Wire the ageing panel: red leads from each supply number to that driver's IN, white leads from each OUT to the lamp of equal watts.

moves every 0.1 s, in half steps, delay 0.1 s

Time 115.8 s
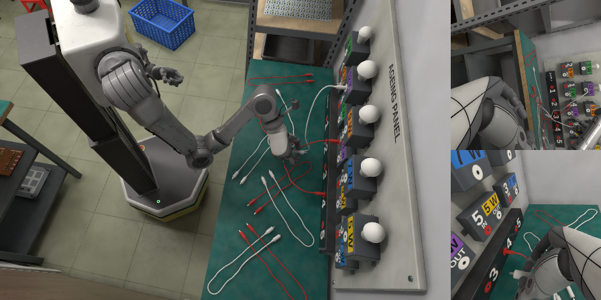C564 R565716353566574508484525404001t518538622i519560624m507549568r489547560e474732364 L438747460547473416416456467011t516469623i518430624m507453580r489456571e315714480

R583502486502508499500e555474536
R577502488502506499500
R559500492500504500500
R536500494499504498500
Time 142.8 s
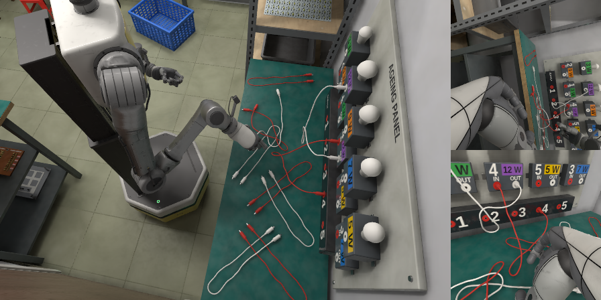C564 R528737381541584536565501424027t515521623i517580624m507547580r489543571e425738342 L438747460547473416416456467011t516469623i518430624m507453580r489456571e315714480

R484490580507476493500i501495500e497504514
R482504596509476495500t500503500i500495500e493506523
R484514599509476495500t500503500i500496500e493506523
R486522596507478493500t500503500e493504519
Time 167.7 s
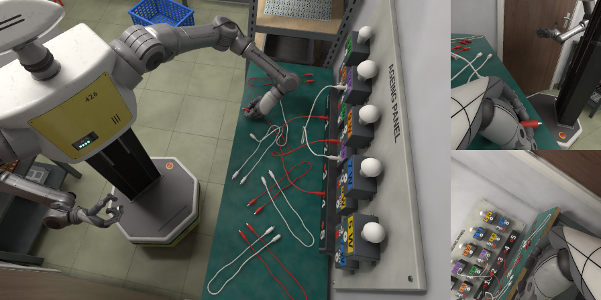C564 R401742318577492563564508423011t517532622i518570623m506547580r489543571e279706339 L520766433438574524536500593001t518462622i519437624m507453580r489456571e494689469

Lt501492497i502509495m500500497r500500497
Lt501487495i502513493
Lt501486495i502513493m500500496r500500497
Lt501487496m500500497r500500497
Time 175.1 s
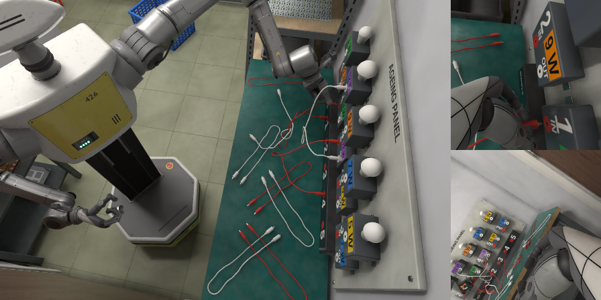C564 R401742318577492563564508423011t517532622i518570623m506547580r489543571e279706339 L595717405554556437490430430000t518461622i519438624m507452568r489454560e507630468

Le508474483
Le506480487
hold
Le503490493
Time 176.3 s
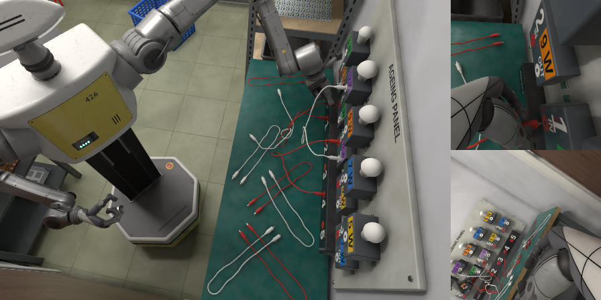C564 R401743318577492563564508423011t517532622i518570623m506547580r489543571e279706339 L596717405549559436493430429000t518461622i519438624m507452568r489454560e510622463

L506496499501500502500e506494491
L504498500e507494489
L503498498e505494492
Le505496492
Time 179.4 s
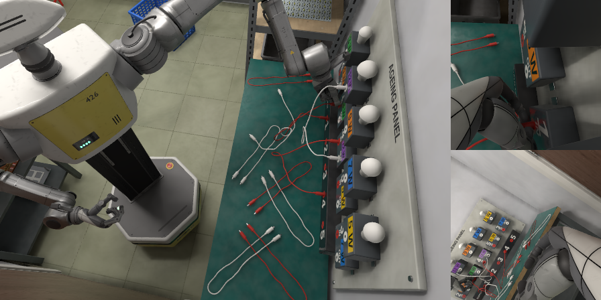C564 R401743318577492563564508423011t517532622i518570623m506547580r489543571e279706339 L600717404548560436493430429003t517463622i519437623m507452568r489454561e513617457

L455478523497500499500t499506500m500501506r500501506
L436470526496498498500t499503500i499496501m500500506r500501506e440498558
L421462525493496497500m500500507r500501506e430488562
L408454526490492492500m500500506r500501505e416474561
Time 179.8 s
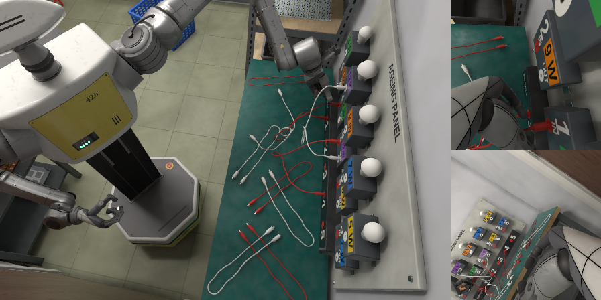C564 R401743318577492563564508423011t517532622i518570623m506547580r489543571e279706339 L592713408549559436494429430011t517469622i518430623m507453573r489455566e505617465

L405450521486490490500r500501504e410472556
L404450519481488488500e402474551
L407448517477486486500m500500501e400470543
L412450517476484484500e400472536
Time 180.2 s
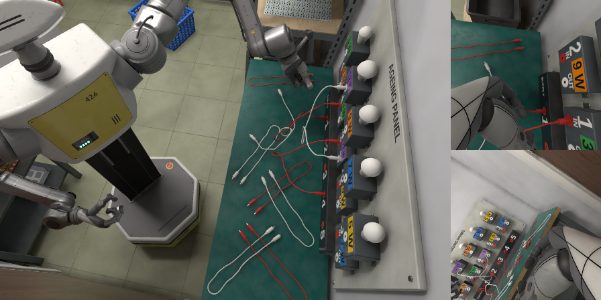C564 R401743318577492563564508423011t517532622i518570623m506547580r489543571e279706339 L570701414560547435493422438011t517468622i518430624m507453579r489456571e480610480

L420454514477486486500e406476527
L440466509483490492500e429484518
L464480506490494495500e455490511
L484492501
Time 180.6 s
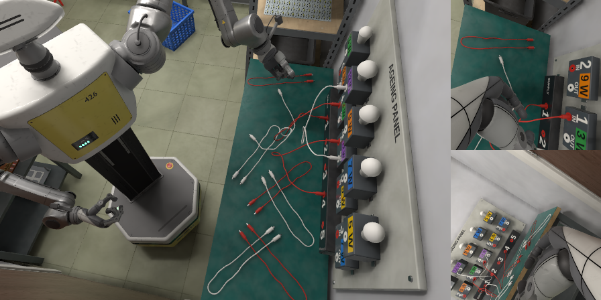C564 R400742318577492563564508423011t517532622i518570623m506547580r489543571e279706339 L555691417570532436492415448011t517468622i518430624m507453580r489456571e465606484

L496498498
L501500497498502501500
hold
hold
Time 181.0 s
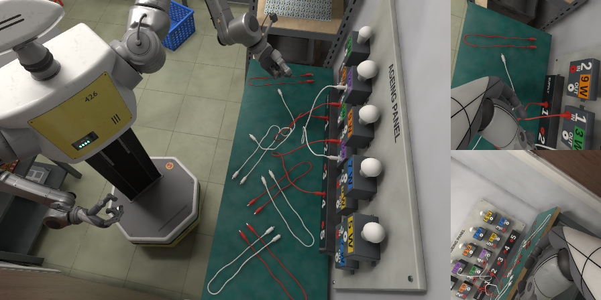C564 R401742318577492563564508423011t517532622i518570623m506547580r489543571e279706339 L554691417570531436492414450011t517468622i518430624m507453580r489456571e464606485

hold
L500498496500498500500
L503500489497496502500
L506502480494496506500e524494490
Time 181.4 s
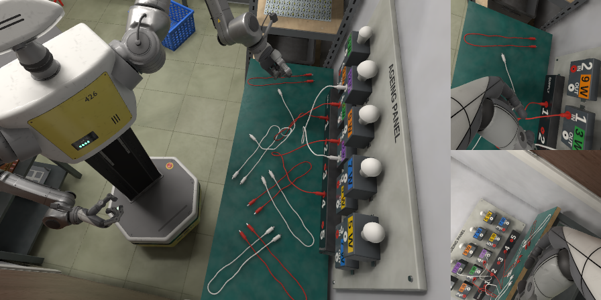C564 R401742318577492563564508423011t517532622i518570623m506547580r489543571e279706339 L554691417571531436493413451011t517468622i518430624m507453580r489456571e465606484

L511506472493492507500e537490484
L512510462490488511500e548492479
L511516453485486514500e558496476
L509524443481484519500e568500472
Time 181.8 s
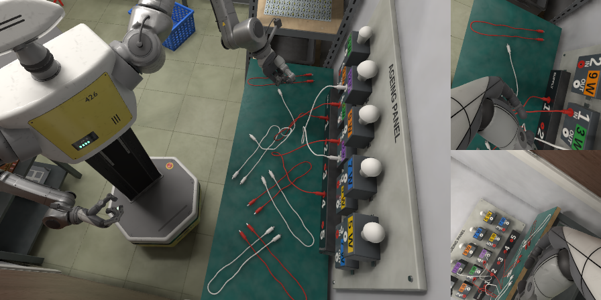C564 R401742318577492563564508423011t517532622i518570623m506547580r489543571e279706339 L557694409573531439504409458011t517468622i518430624m507453580r489456571e475605480

L507532432479480523500e578506466
L499542423476476526500e585514459
L489552413475472532500e589524454
L477562406474466537500e592538450
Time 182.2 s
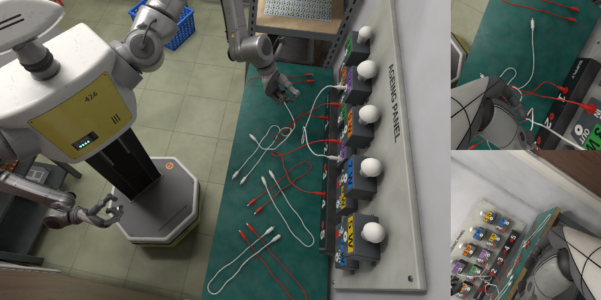C564 R401742318577492563564508423011t517532622i518570623m506547580r489543571e279706339 L558701396576535446524407474011t517468622i518430624m507453580r489456571e488606474

L461572399472462543500e592556448
L445580395471458548500
L427584393470454554500e582584447
L406584394473452559500e570604450
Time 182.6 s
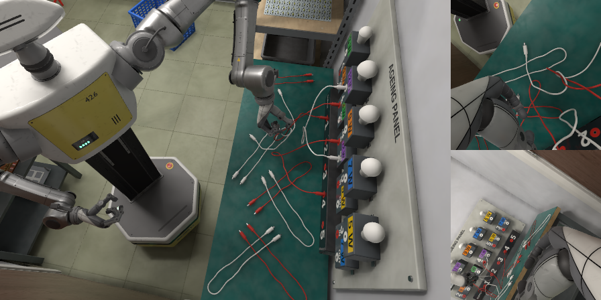C564 R401742318577492563564508423011t517532622i518570623m506547580r489543571e279706339 L546721371575554462562422511011t517468622i518430624m507453580r489456571e513623459

L388584398475450567500e555620456
L372574400478452570500e541634460
L363562404480454571500e521644469
L359546413483458572500e499652475
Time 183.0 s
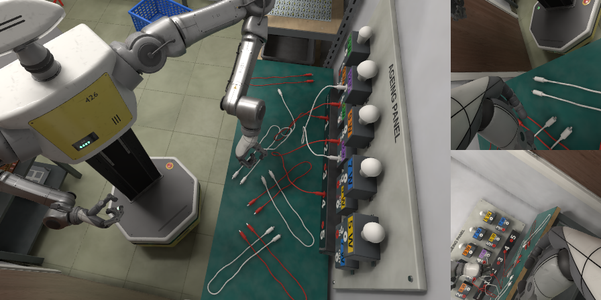C564 R401743318577492563564508423011t517532622i518570623m506547580r489543571e279706339 L519739350551582475580465548011t517468622i518430624m507453580r489456571e522652450

L362530421484460573500e476654484
L370514430486460572500e455654492
L384500438488460571500e434650501
L400486449489460573500e415640508
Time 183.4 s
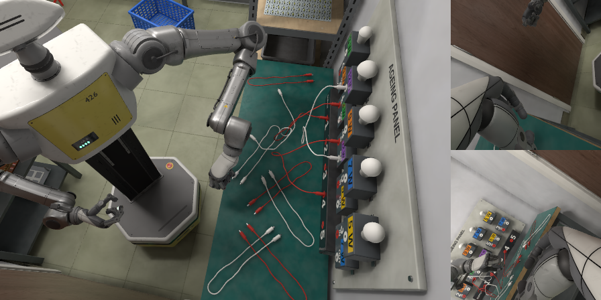C564 R401743318577492563564508423011t517532622i518570623m506547580r489543571e279706339 L489744334508597476567513574011t517468622i518430624m507453580r489456571e513686448

L421476460489458573500e400628513
L440472471492456571500e386616517
L460470485493458568500e375602518
L478470495492458564500e368586518
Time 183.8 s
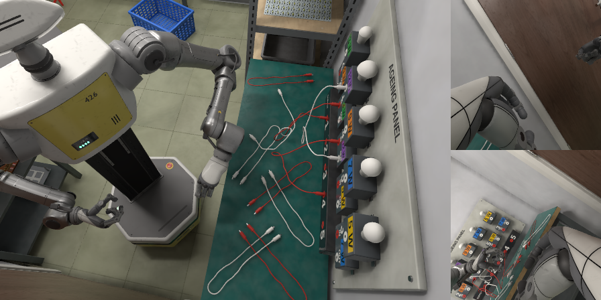C564 R401743318577492563564508423011t517532622i518570623m506547580r489543571e279706339 L474738327466588466524543587011t517468622i518430624m507453580r489456571e489712451

L493474507491460557500e365568518
L503480517491462550500e367552517
L512486528493464542500e370540514
L517492534494466536500e378528512
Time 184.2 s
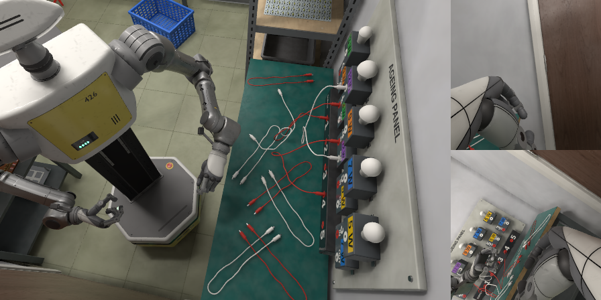C564 R401743318577492563564508423011t517532622i518570623m506547580r489543571e279706339 L473733329448569450484549585011t517468622i518430624m507453580r489456571e467722454

L519496538495468529500e387516511
L518500541496472524500e399508508
L515502540497476518500e414502506
L512504535498480513500e432498504
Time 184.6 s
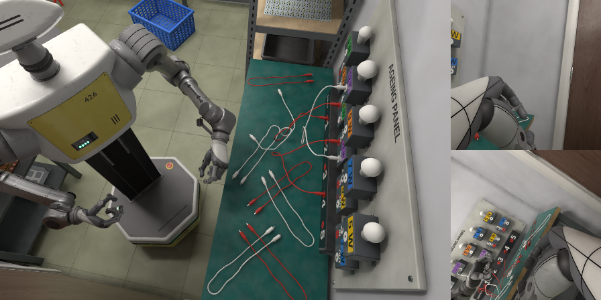C564 R400742318577492563564508423011t517532622i518570623m506547580r489543571e279706339 L477731337448556435454545576011t517468622i518430624m507453580r489456571e442726457

L510504527498484508500e447498502
L506504517499490506500e465498500
L504502510500494504500e481498500
hold
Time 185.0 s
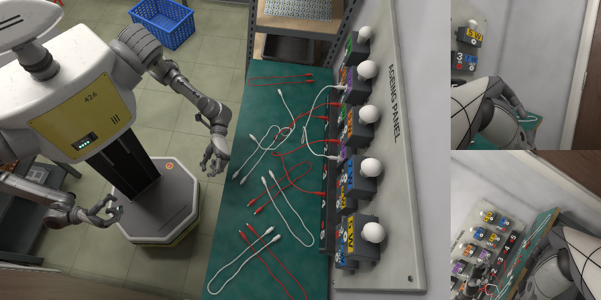C564 R400742318577492563564508423011t517532622i518570623m506547580r489543571e279706339 L479732342452552429443543570011t517468622i518430624m507453580r489456571e429725457

hold
hold
B500500502
B500502508
B500505516
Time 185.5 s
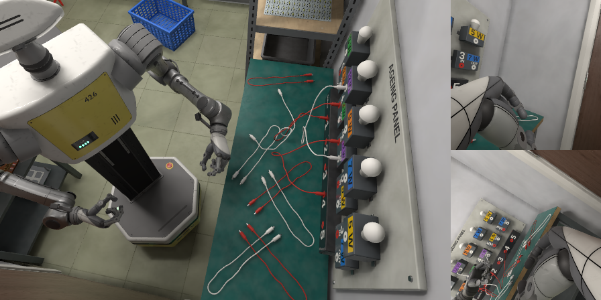C564 R401742318577492564564508424011t517532622i518570623m506547580r489543571e279706339 L479732343452552429443543570011t517468622i518430624m507453580r489456571e429725457

B500507525
B500509534
B500512541
B500514548
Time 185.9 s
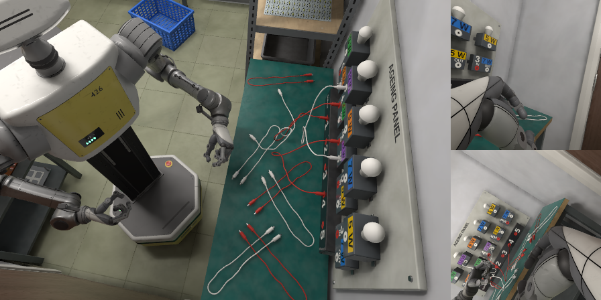C564 R408743322571492570570508429011t517532622i518570623m506547580r489543571e284706333 L484732353458552425437543565011t517468622i518430624m507453580r489456571e425725462

B499515555
B499516562
B499518567
B499520571
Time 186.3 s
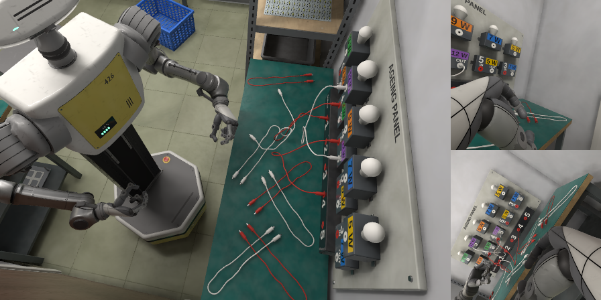C564 R421742332558492581582508443011t517532622i518570623m506547580r489543571e296706322 L491732376472552419426543553011t517468622i518430624m507453580r489456571e414725473

B499521575
B499521579
B499522581
B499523581
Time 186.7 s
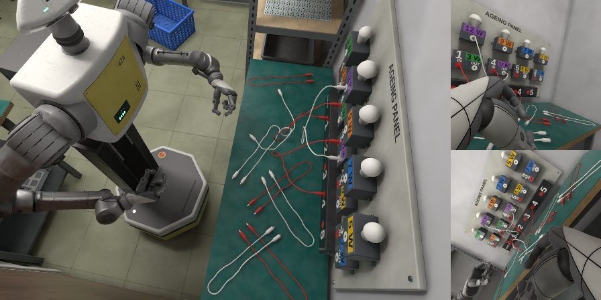C564 R437743352535492594594508466011t517532622i518570623m506547580r489543571e322706308 L493732413494552415415542532011t517468622i518430624m507453580r489456571e392725487

B499523582
B499522581
B499521580
B499521578
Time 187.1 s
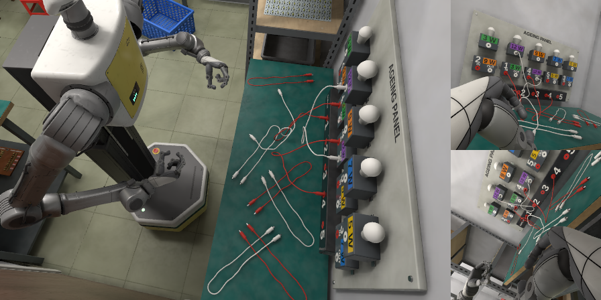C564 R447742371513492599599508487011t517532622i518570623m506547580r489543571e340706304 L488732442513552415410542513011t517468622i518430624m507453580r489456571e375725492

B499521574
B499520571
B499518566
B499516560
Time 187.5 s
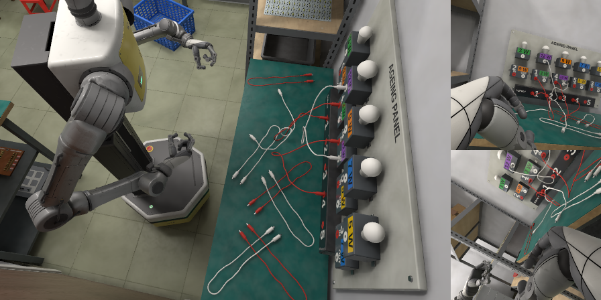C564 R452742394489492599599508512011t517532622i518570623m506547580r489543571e368706303 L474732473533552421410543490011t517468622i518430624m507453580r489456571e350725494

B500515554
B500513547
B500511540
B500509532
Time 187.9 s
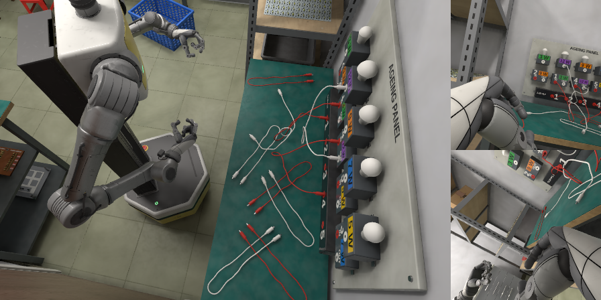C564 R452742408474492596596508526011t517532622i518570623m506547580r489543571e382706306 L462732490544552427412543477011t517468622i518430624m507453580r489456571e337725492

B500506524
B500504515
B500502507
hold
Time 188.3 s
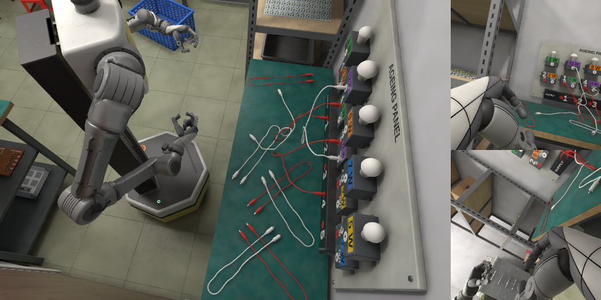C564 R451742413469492595595508531011t517532622i518570623m506547580r489543571e387706307 L458732495548552429414543473011t517468622i518430624m507453580r489456571e333725491

hold
R515498493496498498500
R534498486492496495500
R560496475485494491500
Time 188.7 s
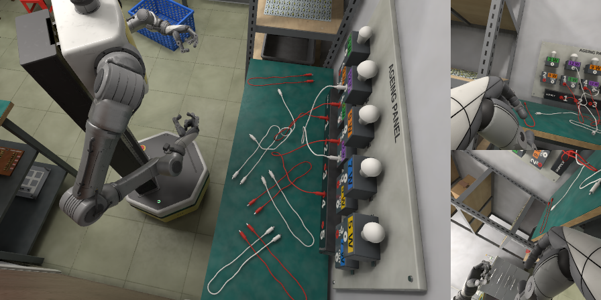C564 R453742412468494595594508532011t517532622i518570623m506547580r489543571e389706306 L457732495548552429414543473011t517468622i518430624m507453580r489456571e332725491

R583494463478492488500
R596494457474492485500
R600492457473492484500
R600492457473490484500
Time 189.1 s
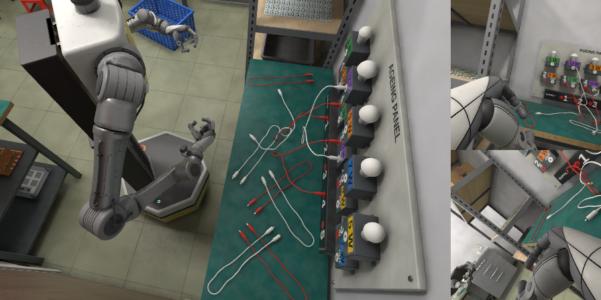C564 R474742402462516591593504537011t517532622i518570623m506547580r489543571e413702292 L458732495548552429414543473011t517468622i518430624m507453580r489456571e332725491

R599492458473490484500e609460459
R599492458473492484500e604456466
R597492459473492484500e603450472
R599490458473490484500e602444479
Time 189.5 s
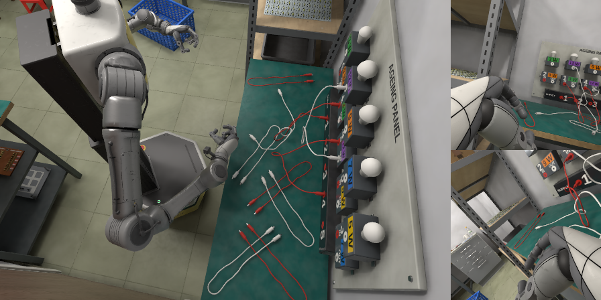C564 R493742394459536584590501543011t517532622i518570623m506547580r489543571e431695286 L458732495548552429414542473011t517468622i518430624m507453580r489456571e332725491

R597494459473490484500e598442487
R587502458473490484500e582448492
R574512459473492484500e567460498
R557530470474492485500e554480507
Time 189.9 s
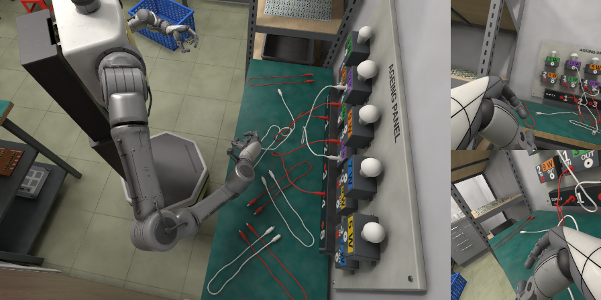C564 R515743382459559570586500551011t517532622i518570623m506547580r489543571e455681282 L458732495548552429414542473011t517468622i518430624m507453580r489456571e332725491

R546544488478492488500e550500516
R552546515481494488500
R558540537484496489500
R549528538488496491500
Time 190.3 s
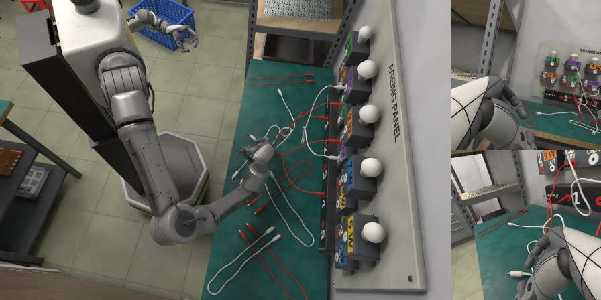C564 R528754384461571559583500555011t517532622i518570623m506547580r489543571e469684288 L458732495548552429414542473011t517468622i518430624m507453580r489456571e332725491

R532514525492498495500
R514504510
hold
R496498500499500498500
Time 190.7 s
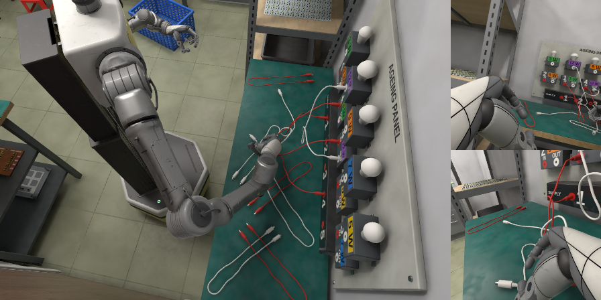C564 R532756387462574556583500556011t517532622i518570623m506547580r489543571e474685291 L458732495548552429414542473011t517468622i518430624m507453580r489456571e332725490

hold
hold
R494502509500498500500
R487506517500496500500
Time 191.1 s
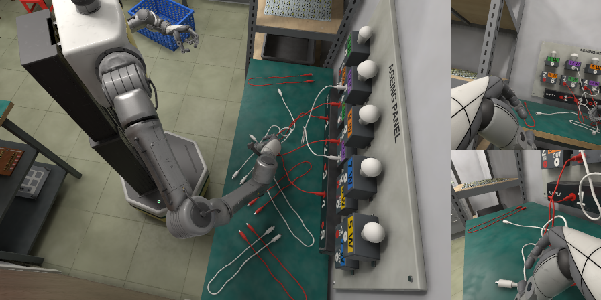C564 R532756388462574555582500557011t517532622i518570623m506547580r489543571e474685292 L458732495548552429414542473011t517468622i518430624m507453580r489456571e332725491

R480512529500492500500
R474518537499488498500
R474522535499490498500
R481524526500492500500
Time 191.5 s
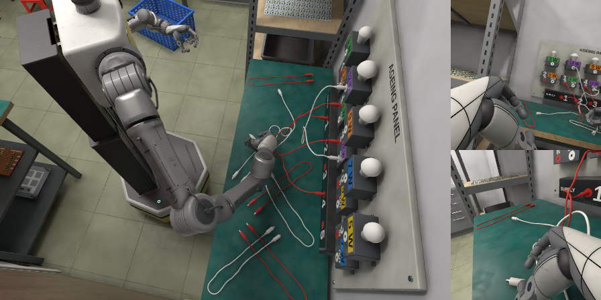C564 R527761394459574552578500562011t517532622i518570623m506547580r489543571e476688295 L458732495548552429414542473011t517468622i518430624m507453580r489456571e332725491

R489522516
R494522506
R496516500
R497510499
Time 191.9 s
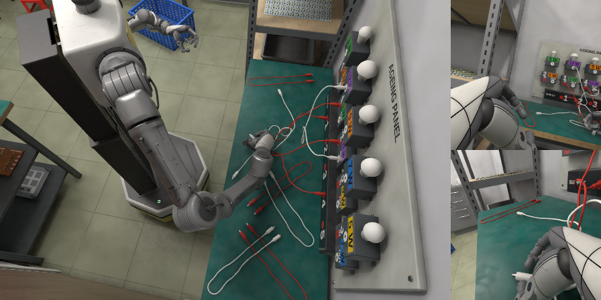C564 R526765396457574552577500564011t517532622i518570623m506547580r489543571e476692297 L458732495548552429414542473011t517468622i518430624m507453580r489456571e332725491

R500504500
Rr500500501
hold
Rt500501501
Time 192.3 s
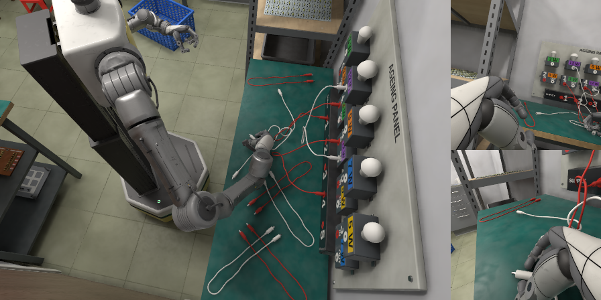C564 R526766396457574552577500564011t517532622i518570623m506547580r489543571e476693297 L458732495548552429414542473011t517468622i518430624m507453580r489456571e332725491

Rt500504501i500496501
Ri500496500
Rt501505500i501495500
Rt501505500i501494500
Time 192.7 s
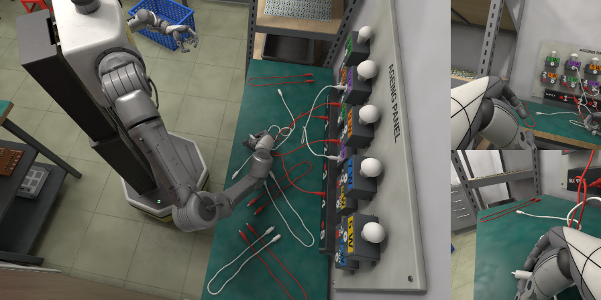C564 R526766396457574552577500564006t517535622i518567624m506547580r489543571e476692297 L458732495548552429414542473011t517468622i518430624m507453580r489456571e332725491

Rt501505500
Rt501505500i500495500
Rt500502500i500497499
Rt501507498i501492496m500500498r500501498
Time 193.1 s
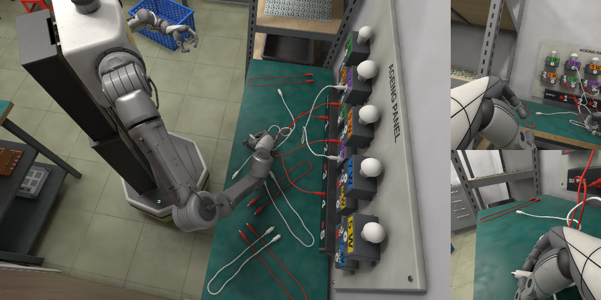C564 R526766396457574552577500564001t518538623i519563625m506547580r489543571e476692297 L458732495548552429414542473011t517468622i518430624m507453580r489456571e332725491

Rt501512496i502487494m501500496r500500497
Rt501514495i502486493r500500497
Rt501513495m500500497r500500497
Rt501513495m500500497r500500497
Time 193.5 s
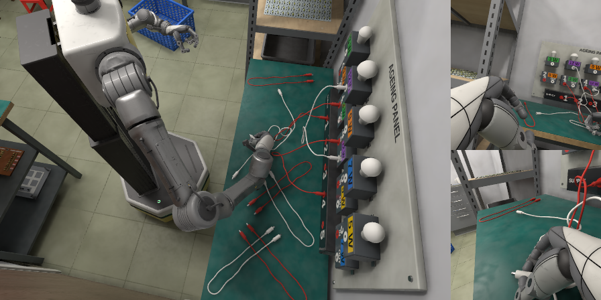C564 R526766396457574552577500564000t518539622i519561624m507547576r489543569e476693297 L458732495548552429414542473011t517468622i518430624m507453580r489456571e332725491

Rt501513496m500500497r500500497
Rt501513496m500500497r500501497
Rt501513496m500500497r500501497
R497494499t501513496m500500497r500501497
